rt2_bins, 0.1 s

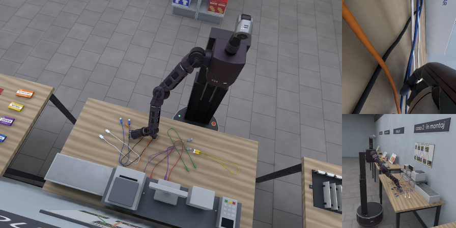R 406 -488 802, -43 -58 -69, 80 -60 0, 18, tips 14 18 91, 14 61 92, 5 36 63, -8 34 56, -18 33 50. Base. Camera 858 -183 2210, -43 -4 -90, -22 97 6

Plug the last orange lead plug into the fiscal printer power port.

0 128 128 128 128 128 128 212 129 132 128 129 124 128 128 128 128 128 128 128 128 128 128 128 128 128
